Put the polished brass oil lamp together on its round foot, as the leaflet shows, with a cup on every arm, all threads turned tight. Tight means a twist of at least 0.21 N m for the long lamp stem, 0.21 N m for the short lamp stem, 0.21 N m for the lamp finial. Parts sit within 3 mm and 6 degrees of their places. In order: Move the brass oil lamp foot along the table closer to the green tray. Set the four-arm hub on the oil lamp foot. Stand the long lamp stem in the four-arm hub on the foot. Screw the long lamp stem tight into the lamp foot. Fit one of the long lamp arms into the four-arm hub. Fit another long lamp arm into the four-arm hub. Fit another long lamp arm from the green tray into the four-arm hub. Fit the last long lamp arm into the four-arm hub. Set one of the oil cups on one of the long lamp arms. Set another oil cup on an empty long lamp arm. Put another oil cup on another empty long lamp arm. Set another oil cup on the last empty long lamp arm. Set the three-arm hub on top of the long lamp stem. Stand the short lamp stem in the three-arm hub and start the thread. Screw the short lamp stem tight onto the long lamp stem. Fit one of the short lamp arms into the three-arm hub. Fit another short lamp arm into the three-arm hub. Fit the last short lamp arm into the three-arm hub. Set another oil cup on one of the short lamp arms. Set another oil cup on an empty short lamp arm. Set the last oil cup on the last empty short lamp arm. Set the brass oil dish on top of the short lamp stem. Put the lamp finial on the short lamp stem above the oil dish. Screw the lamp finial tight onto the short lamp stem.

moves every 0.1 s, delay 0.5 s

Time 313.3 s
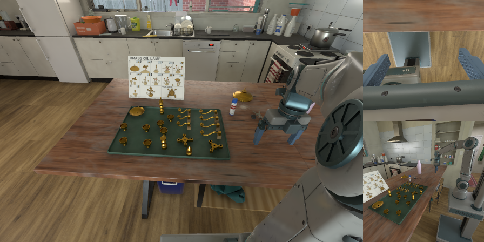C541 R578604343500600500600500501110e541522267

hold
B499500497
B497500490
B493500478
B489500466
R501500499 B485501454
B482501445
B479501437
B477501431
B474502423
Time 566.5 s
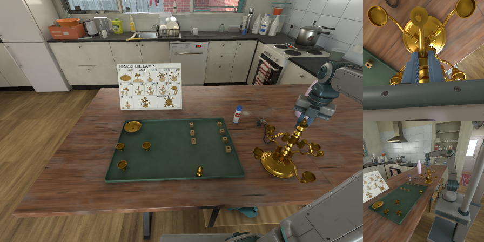C541 R619611369500600500579500438013e596546284

R500506500
R500506500
R500506500
hold
hold
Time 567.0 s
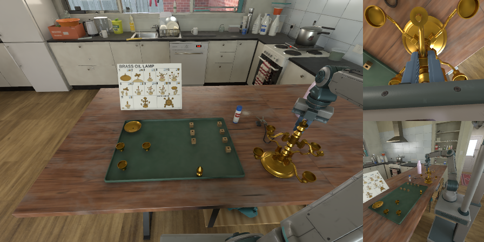C541 R619614369500600500579500438013e597546284

R500500500
hold
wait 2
R500500500500500500517
hold
hold
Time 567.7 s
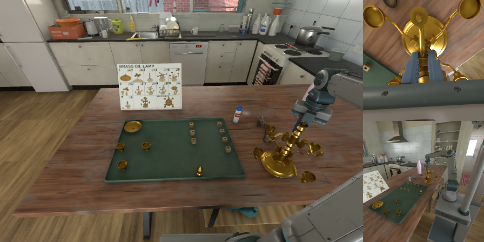C541 R619616369500600500579500438013e598547284

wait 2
R500492500
R501483501
R502472505
R503466512500500500526
R495461516
R481460517
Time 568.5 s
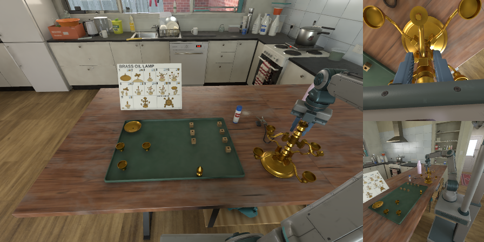C541 R619616369500600500579500438030e598547284

R461464512500499500500
R446472507
R437483501
R433491498e470478491
R433499495500499500500e470479490
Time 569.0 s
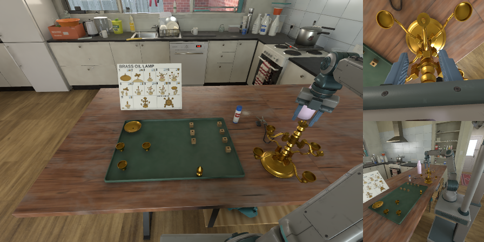C541 R619602373500600500579500438056e595546288

R435505494e472482490
R447511494500499501500e479487492
R462515495
R480512497
hold
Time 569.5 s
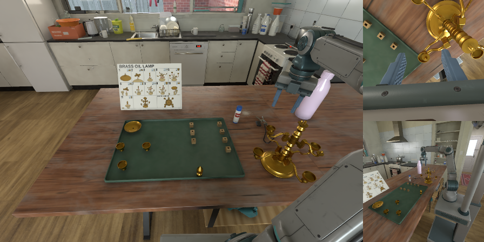C541 R593590376500600500579500439056e584538288

hold
hold
hold
R500499500
R498496500501500500500
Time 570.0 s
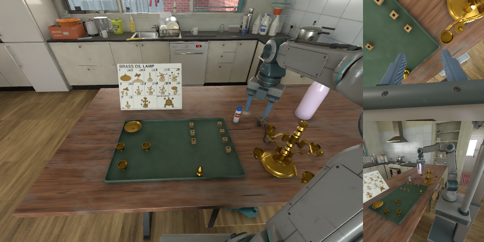C541 R570595373500600500580500440056e574532285

R494490501503500500500
R487482501505501499500
R480474502507501499500
R473468503508501499500
R466463503510501499500e473488484
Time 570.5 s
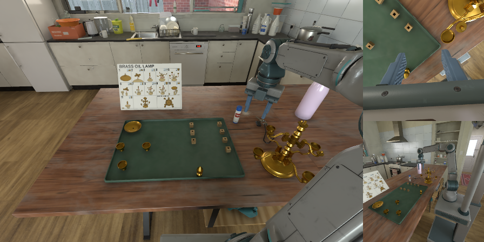C541 R570595373500600500580500440056e574532285

R457461503511500498500
R447461503511499497500
R438466504511499497500
R431474505510499497500e446491489
R425484505508498497500e441495494
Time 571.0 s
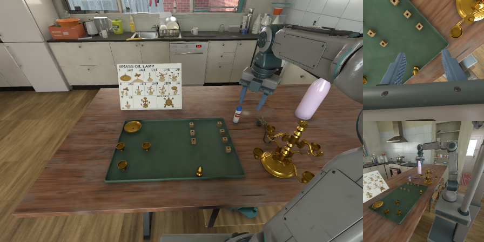C541 R561583374501599511579506439056e567528281

R418497508505497497500
R415512510503497498500e438504507
R416527512501497498500e441508513
R420541512498497499500e445512519
R425554513496497499500e446517525
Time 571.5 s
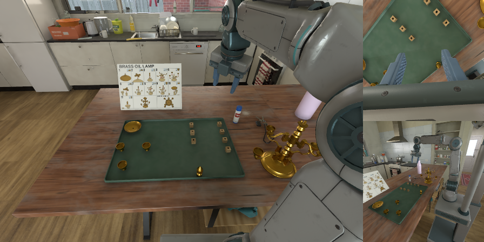C541 R528566376506595530581513442056e540522273

R431565512494498501500e451521529
R440572509492499502500e457524532
R450574507490501503500e464525535
R458574504489502503500e471525535
R465571501489502504500e477525534
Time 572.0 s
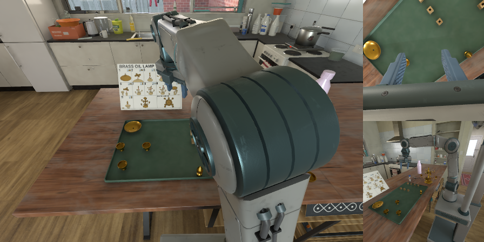C541 R487581382508595530584510446056e509527280

R472565499490502504500e482524530
R479555497491503504500e487521526
R484545496493503503500e491518522
R488534496494502503500
R493523497496501502500
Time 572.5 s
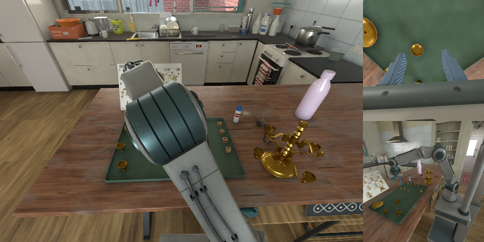C541 R464615384506599515583504444056e494537294

R497512499498501502500
hold
R500500500
hold
hold
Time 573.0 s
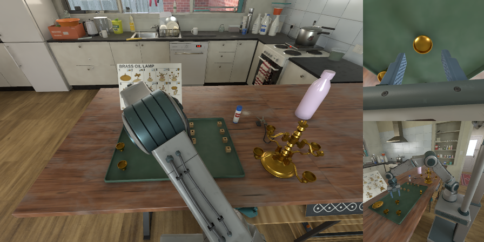C541 R454639383501600501580500440056e487548307

R500509500
R500519500
R500526500
R501526500
R501525500
R501522500
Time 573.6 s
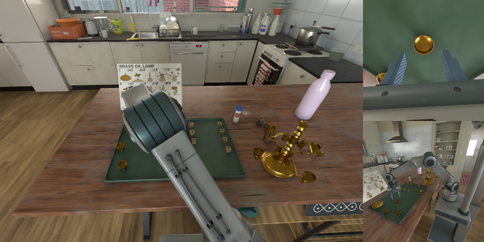C541 R454642383500600500580500440056e486549308

R500514500
hold
hold
R500500500500500500460
R500500500500500500460
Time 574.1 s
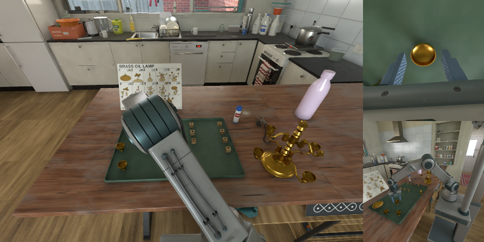C541 R454653383500600500580500440056e484552311

R500500500500500500460
R500499500500500500490
R500499500500500500490
R500499500500500500490
hold
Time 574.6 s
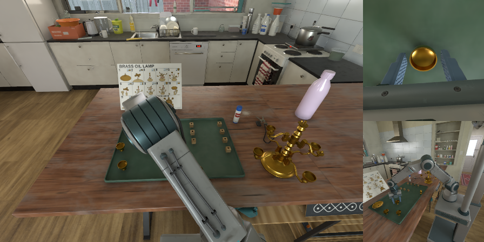C541 R454656383500600500580500440041e483554312

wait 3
R503486500
R507470499
R519453498
R533448495500499499500
R547449494
R555455493499498499500
R560461493499498499500
R562466493499498499500
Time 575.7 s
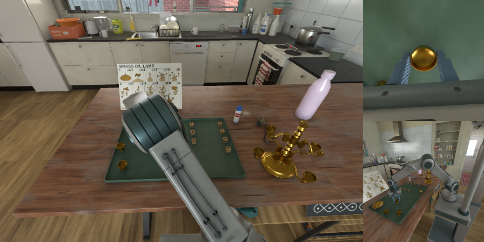C541 R456648382500600500580500440041e487549309

R564470492499498499500
R566473492500497499500
R567475492
R567476491500498499500
R568478491499498499500
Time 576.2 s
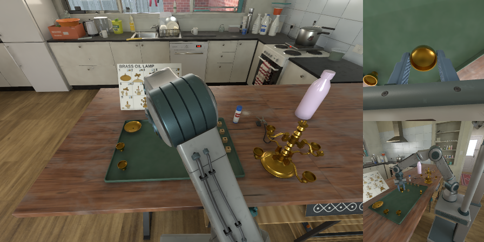C541 R480625380501600500582499442041e505534300

R568480492499497499500
R569482492
R569483491500498499500
R569485491500498499500
R569486492500497499500e511499500
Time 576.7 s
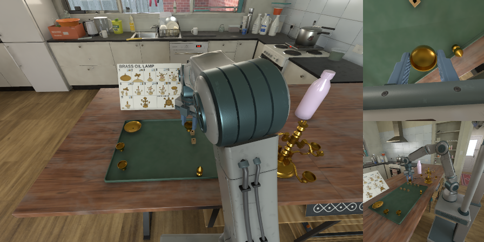C541 R510614376501600500584499445041e518528293

R569487492500497499500
R569489492500497499500
R570491491
R568494492499498499500
R556500493
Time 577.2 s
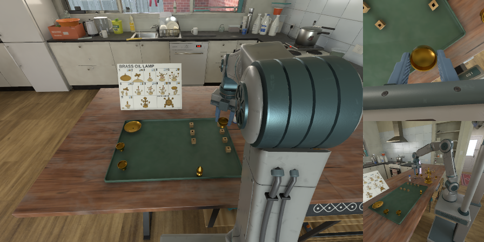C541 R548604372502600500586498449041e530525288

R541504495500498499500
R522504497
hold
hold
hold
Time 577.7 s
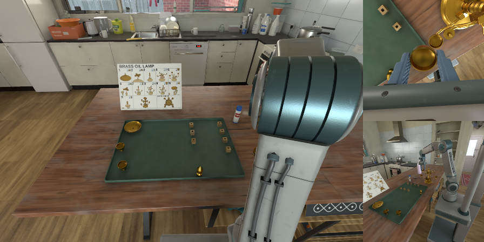C541 R579600368503600499588497452041e535526293

hold
R500501500
R499503499
R498504498
R497505498
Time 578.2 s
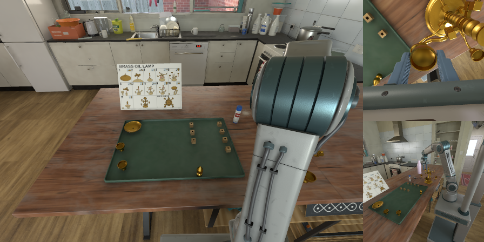C541 R590601367504600499589496454041e537527297

R498505498500501500500
R499506499
R500505500
R500506500
R500506500
R500506500
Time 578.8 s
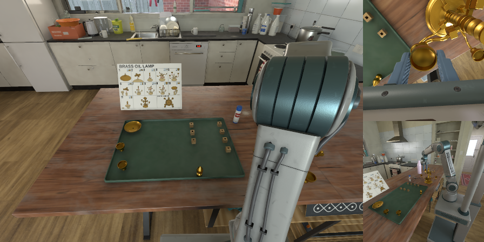C541 R589603366504600499589496454041e537527296

R500505500
R501505500
R501504500
hold
hold
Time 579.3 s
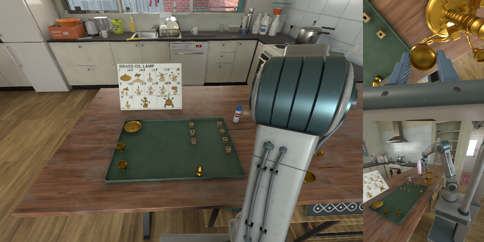C541 R589606366504600499588496453041e537527297

R500500500
hold
hold
hold
R500500500
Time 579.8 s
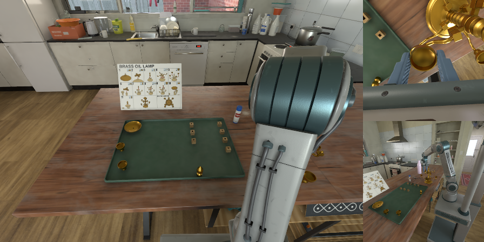C541 R589608366504600499588496453041e537528297

hold
hold
hold
R500500500500500500515
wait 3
R500499500
R499490500
R497478500
R484469498
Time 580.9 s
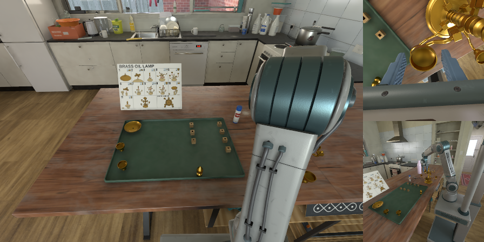C541 R589607366504600499588496453056e537528297

R467467497500501500500
R448474496
R436484496500502501500
R430494495
R429500495499502501500
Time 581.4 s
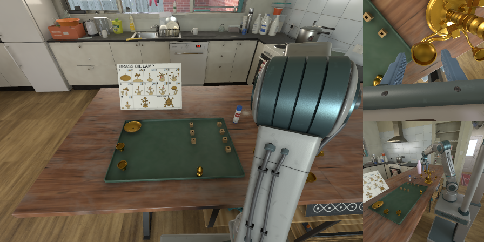C541 R588602366504600499588496453056e537527296

R429505495500502501500
R429509496500502501500
R429511495500502501500
R429513495500502501500
R430515495500502501500
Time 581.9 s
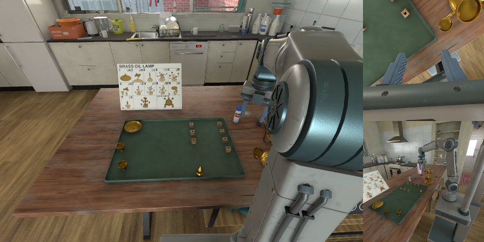C541 R560593364504600500587497451056e535523281

R431517495500502501500
R431518495500502501500
R431520495500502501500
R431521495500502502500
R432523496500502501500
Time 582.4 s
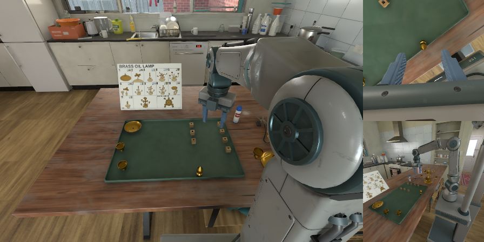C541 R521599361503600500585497447056e533522276

R433525496500502501500e466509515
R434527495500502501500
R435529495
R436531496501502501500
R438534496
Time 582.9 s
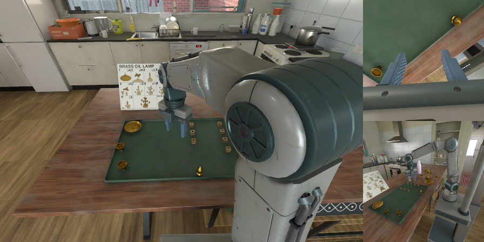C541 R490608358502600499583498445056e525524281

R439537496500502501500
R444543496
R449547498501501501500
R463546498501501501500
R478539499
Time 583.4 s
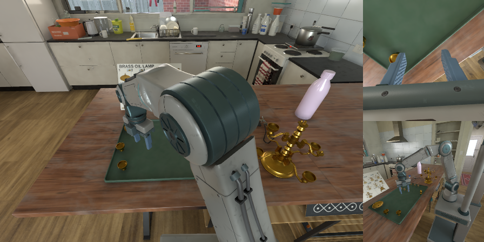C541 R457622356501600500581499442056e506530289

R492525501
hold
hold
R501499500
hold
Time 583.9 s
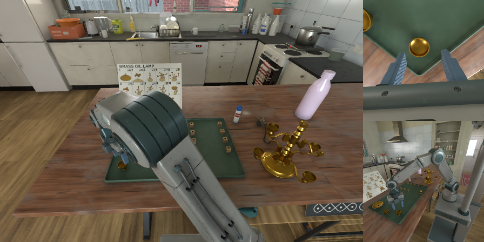C541 R433645354501600500580499440056e485544298

hold
R500507501
R500515502
R500520502
R500518501
R501511499
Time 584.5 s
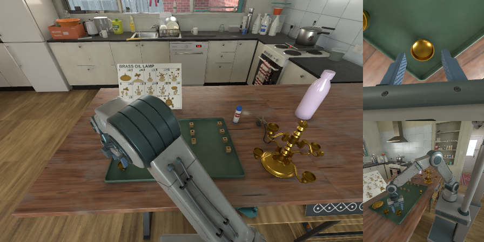C541 R432648354500600500580500440056e484545298

hold
hold
hold
R500500500500500501460
R500500500500500501460
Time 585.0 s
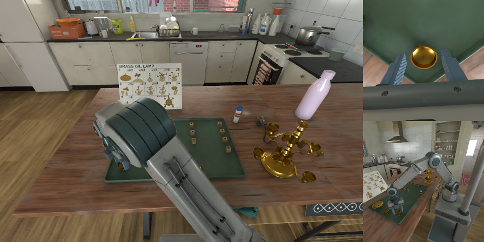C541 R432655355500600500580500440056e482548300

R500499500500500500460
R500499500500500500490
R500499500500500500490
R501500500500500500490
hold
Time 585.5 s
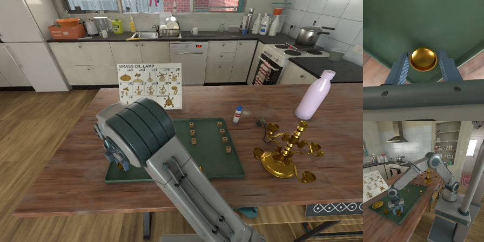C541 R432656354499600500580500440040e482548301

hold
hold
hold
hold
R502486500
R507471500
